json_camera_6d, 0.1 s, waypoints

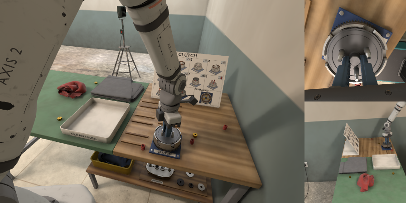R 59 122 585, -3 82 57, 28 55 -79, 17. Base. Camera 1333, 3 -82 -57
{"arm": {"position": [0.059, 0.122, 0.585], "rotation": [0.960, -0.137, 0.242, 0.277, 0.553, -0.786], "gripper": 0.017}, "base": [0.000, 0.000, 0.000]}

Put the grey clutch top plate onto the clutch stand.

{"arm": {"position": [0.059, 0.124, 0.587], "rotation": [0.960, -0.138, 0.242, 0.278, 0.553, -0.786], "gripper": 0.028}, "base": [0.000, 0.000, 0.000]}
